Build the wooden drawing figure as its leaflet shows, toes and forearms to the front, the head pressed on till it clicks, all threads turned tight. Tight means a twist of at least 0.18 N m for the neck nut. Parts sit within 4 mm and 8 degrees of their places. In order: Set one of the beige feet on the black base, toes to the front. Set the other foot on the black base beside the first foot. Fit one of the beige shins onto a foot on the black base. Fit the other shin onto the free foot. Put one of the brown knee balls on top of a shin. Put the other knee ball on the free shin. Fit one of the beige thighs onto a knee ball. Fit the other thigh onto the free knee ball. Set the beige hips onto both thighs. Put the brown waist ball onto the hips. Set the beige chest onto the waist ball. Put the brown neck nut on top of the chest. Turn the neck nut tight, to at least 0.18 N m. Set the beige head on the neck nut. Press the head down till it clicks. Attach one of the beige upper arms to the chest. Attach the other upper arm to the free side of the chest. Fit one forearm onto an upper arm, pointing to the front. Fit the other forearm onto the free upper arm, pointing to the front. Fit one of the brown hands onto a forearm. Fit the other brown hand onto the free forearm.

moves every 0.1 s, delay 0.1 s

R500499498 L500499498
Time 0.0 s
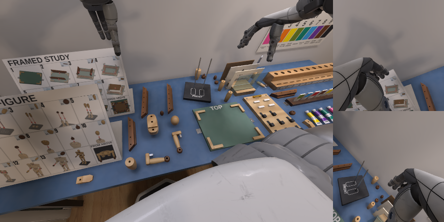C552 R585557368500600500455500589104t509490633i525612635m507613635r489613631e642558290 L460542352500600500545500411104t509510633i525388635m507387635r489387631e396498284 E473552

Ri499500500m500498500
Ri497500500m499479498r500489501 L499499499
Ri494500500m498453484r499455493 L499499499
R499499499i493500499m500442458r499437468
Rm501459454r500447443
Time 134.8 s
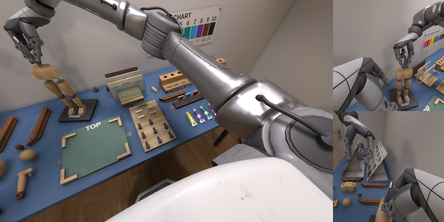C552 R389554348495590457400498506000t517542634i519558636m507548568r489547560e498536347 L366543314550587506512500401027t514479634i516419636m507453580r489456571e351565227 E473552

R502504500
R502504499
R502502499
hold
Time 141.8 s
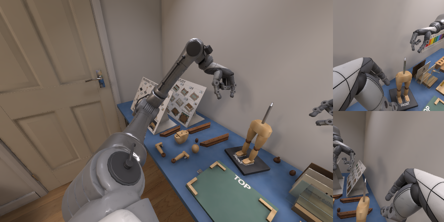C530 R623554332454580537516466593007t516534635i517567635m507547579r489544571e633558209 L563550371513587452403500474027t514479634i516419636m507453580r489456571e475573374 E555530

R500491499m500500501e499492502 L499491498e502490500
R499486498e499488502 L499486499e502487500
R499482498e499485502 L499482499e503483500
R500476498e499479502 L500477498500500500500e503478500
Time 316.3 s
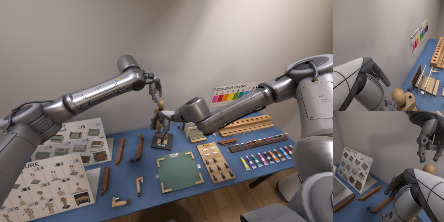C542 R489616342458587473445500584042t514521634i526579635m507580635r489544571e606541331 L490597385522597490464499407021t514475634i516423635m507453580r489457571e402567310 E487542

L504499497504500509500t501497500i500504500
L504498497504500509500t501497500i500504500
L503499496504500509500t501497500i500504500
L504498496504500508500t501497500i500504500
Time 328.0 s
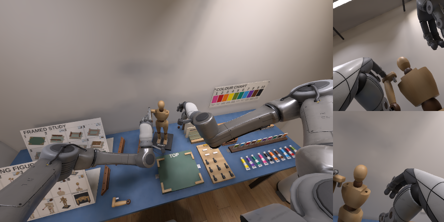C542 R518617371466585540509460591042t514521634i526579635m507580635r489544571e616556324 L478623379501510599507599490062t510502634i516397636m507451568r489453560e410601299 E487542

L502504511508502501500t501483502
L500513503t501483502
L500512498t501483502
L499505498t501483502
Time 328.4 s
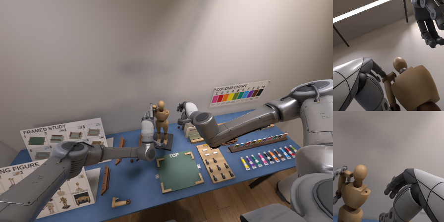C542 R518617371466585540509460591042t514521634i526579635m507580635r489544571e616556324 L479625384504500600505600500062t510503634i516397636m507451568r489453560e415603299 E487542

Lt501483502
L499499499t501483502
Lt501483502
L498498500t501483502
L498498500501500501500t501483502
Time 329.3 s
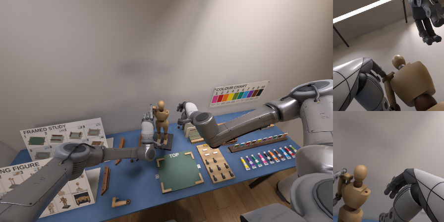C542 R518617371466585540509460591042t514521634i526579635m507580635r489544571e616556324 L479626384504500600504600500062t510502634i516397636m507451568r489453560e416604299 E487542

L499502499t501483502
Lt501483502i500515502
L499499498t501483502
Lt501483502
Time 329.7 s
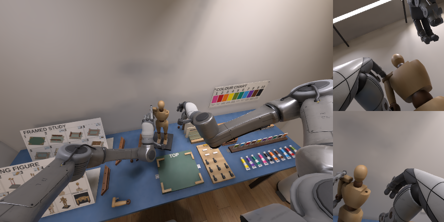C542 R518617371466585540509460591042t514521634i526579635m507580635r489544571e616556324 L479628384504500600504600500062t510503634i516397636m507451568r489453560e416605299 E487542

Lt501483502
Lt501483502
Lt501483502
Lt501483502
L498498498t501482502
Lt501482502
Lt501483502
L500499499t501483502
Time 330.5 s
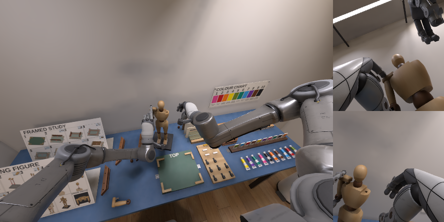C542 R518617371466585540509460591042t514521634i526579635m507580635r489544571e616556324 L478627384504500600504600500062t510503635i516397636m507451568r489453560e416605299 E487542

L500500499t501483502
L499502499t501482501
L499504498t501482501
L499504498t501483502
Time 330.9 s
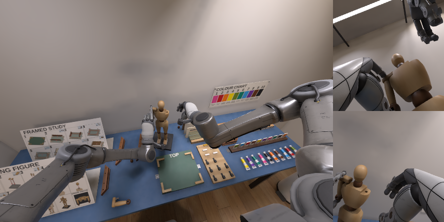C542 R518617371466585540509460591042t514521634i526579635m507580635r489544571e616556324 L478628384504500600504600500062t510502634i516397636m507451568r489453560e416605299 E487542

L499503498t501483502
L499501499t501483502
Lt501483502
Lt501483502
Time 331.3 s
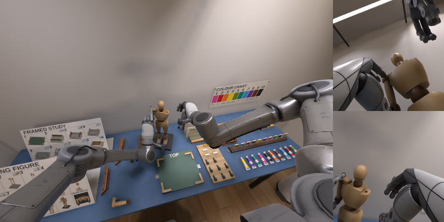C542 R518617371466585540509460591042t514521634i526579635m507580635r489544571e616556324 L478630384504500600504600500062t510503635i516397636m507451568r489453560e417606298 E487542

Lt501483502
L499499498t501491501i500507501
L499499497t500500499i500501500
L499499496t500501500i500499500
L499499495e501498501
L499499489t500500501i500499500e498499500
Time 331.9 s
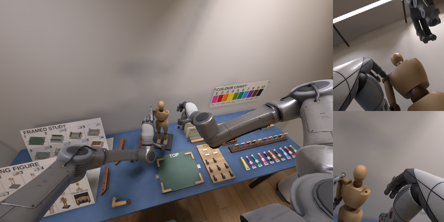C542 R518617371466585540509460591042t514521634i526579635m507580635r489544571e616556324 L478630384504500600504600500066t509505634i516395636m507451568r489453560e417606298 E487542

L499499480t500501500e493500498
L497501471500500501500t500502500i500497500
L495503466499500503500t499503499i500495499m500501505r500502504
L492509462498501507500t499503499i500495499m500501506r500503507
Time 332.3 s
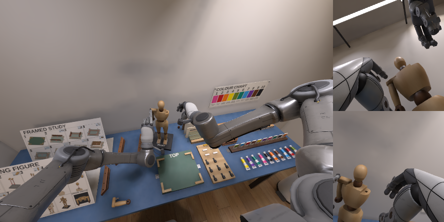C542 R518617371466585540509460591042t514521634i526579635m507580635r489544571e616556324 L478630375504500600503600500069t509507634i516393636m507451568r489453561e411606296 E487542

L489516458497502513500i500496499m500500506r500503507
L485521455496503517500t500502499m500500506r500501506e468500483
L484523454495503519500m500500506r500500504e467499482
L484523453495503519500t500501500m500501505e470497484
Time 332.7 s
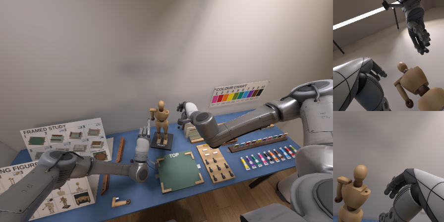C542 R518617371466585540509460591042t514521634i526579635m507580635r489544571e616556324 L473638358505507600485599494073t509509633i516389635m507452576r489457569e399606290 E487542

L484523453495503519500e473495487
L484524453495503519500r500500501e475495486
L484525453495503520500e473500478
L484524454494503520500e474500476
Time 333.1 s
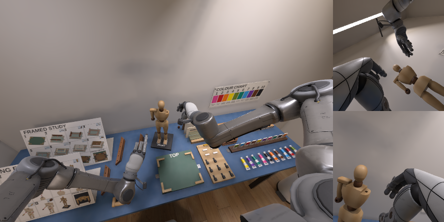C542 R518617371466585540509460591042t514521634i526579635m507580635r489544571e616556324 L467647340506516599459590488073t509510633i516388634m507453580r489457571e388604283 E487542

L484524453494503519500e477498480
L485524453495503519500e482496485
L485525453495503519500e480500478
L485524454494502519500e478501472
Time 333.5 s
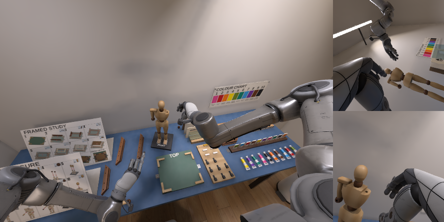C542 R518617371466585540509460591042t514521634i526579635m507580635r489544571e616556324 L461658321504524597435575484073t509510633i516388634m507453580r489457571e379604275 E487542

L485524454494502519500e477503467
L485524454494503519500e479502467
L485524454494503519500e480502465
L485523454495503519500e482501465
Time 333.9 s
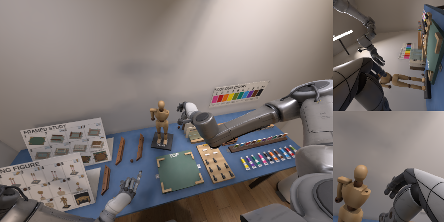C542 R518617371466585540509460591042t514521634i526579635m507580635r489544571e616556324 L455668302499533594417553481073t509510633i516388634m507453580r489457571e371606261 E487542

L485524454495503519500e486502468
L485524454494503519500e486502464
L486524454494502519500
L486525458494502518500
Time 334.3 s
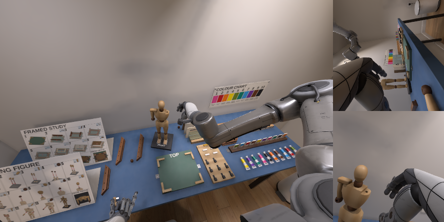C542 R518617372466585540509460591042t514521634i526579635m507580635r489544571e616556324 L448678284492539592406527481073t509510633i516388634m507453580r489457571e365607246 E487542

L487526467495502516500
L490526483496502512500
L494523501
L497517509
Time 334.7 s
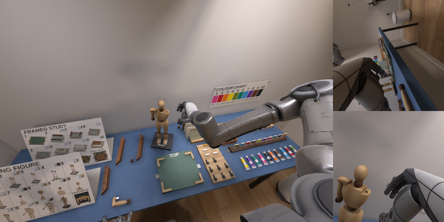C542 R518617372466585540509460591042t514521634i526579635m507580635r489544571e616556325 L443689273487542590402506483073t509510633i516388634m507453580r489457571e366609242 E487542

L499508507
hold
hold
hold
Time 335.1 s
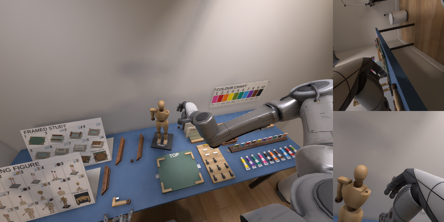C542 R518617372466585540509460591042t514521634i526579635m507580635r489544571e616556325 L443692275487542590402506483073t509510633i516388634m507453580r489457571e366610243 E487542

hold
hold
L501500500
hold
L501500499
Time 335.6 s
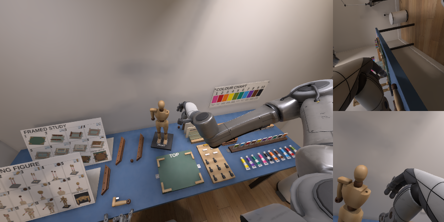C542 R518617372466585540509460591042t514521634i526579635m507580635r489544571e616556325 L443693276487542590402506483073t509510633i516388634m507453580r489457571e366610243 E487542

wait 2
L499503508
L498506516
L497507519e504499514
L497507517
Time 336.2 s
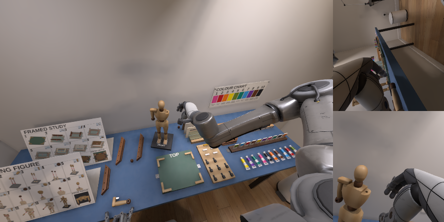C542 R518617372467585540509460591042t514521634i526579635m507580635r489544571e616556325 L442694280487542590402506482073t509510633i516388634m507453580r489457571e368610246 E487542

L498507516
L499506513
L499503508
hold
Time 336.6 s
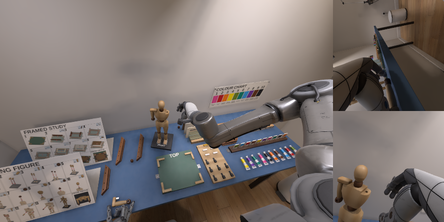C542 R518617372466585540509460591042t514521634i526579635m507580635r489544571e616556325 L442697285487542590402506483073t509510633i516388634m507453580r489457571e369610248 E487542

L500500500
hold
Lt500497501i500504501
Lt501494501i500508501
hold
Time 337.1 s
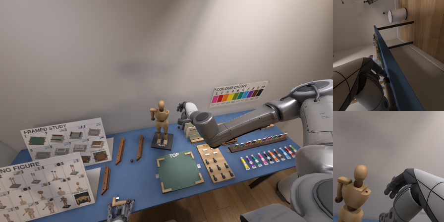C542 R518617372466585540509460591042t514521634i526579635m507580635r489544571e616556325 L441698286487542590402506483068t509507634i516393635m507453580r489457571e369610249 E487542

Lt501496500i500505500
Lt500499500
Lt499492502i500509502m500500498r500500498
Lt500485502i501515502m500500496r500500497
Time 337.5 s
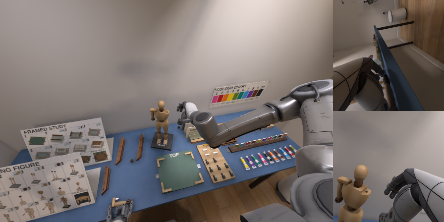C542 R518617372466585540509460591042t514521634i526579635m507580635r489544571e616556325 L441698286487542590402506483064t510505634i516397636m507453580r489457571e369610249 E487542

Lt500482502i501517502r500500497
L500497499t500483502m500500497r500500497
L500487499t499484501i500517501m500500497r500500497
L500476500500500501500t500484501m500500497r500500497
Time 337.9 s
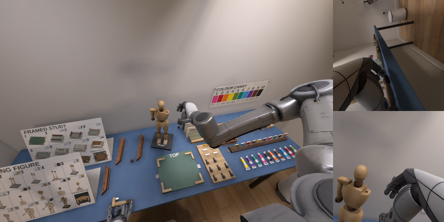C542 R518617372466585540509460591042t514521634i526579635m507580635r489544571e616556325 L441697286487542590402506483061t510503635i517398636m507453575r489456567e369610249 E487542

L500468504498498502500t500484501m500500497r500500497e486479503
L499465510496496504500t500483502m500500497r500499497e486477504
L499467519492493508500t499483502m500500497r500499497e487478506
L499470525490491510500t499483502m500500497r500499497e491482508
